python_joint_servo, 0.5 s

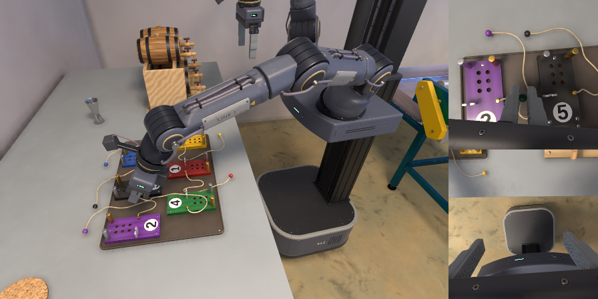R joints -54 28 -14 89 -9 77 44, 376 28 1103, 0 0 -100, 0 -100 0, 110. L joints 19 66 5 31 -8 54 -35, 752 389 905, 45 -12 -88, -26 -97 0, 10. Torso joints 521. Camera 631 845 1391, -16 -75 -64, -98 22 -1
right.servo_j([-0.943, 0.488, -0.247, 1.552, -0.153, 1.348, 0.762])
right.gripper.move(0.110)
left.servo_j([0.335, 1.148, 0.090, 0.539, -0.145, 0.943, -0.609])
left.gripper.move(0.010)
torso.move(0.521)

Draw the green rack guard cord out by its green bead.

left.servo_j([0.293, 0.938, 0.026, 0.605, -0.194, 1.240, -0.569])
left.gripper.move(0.000)
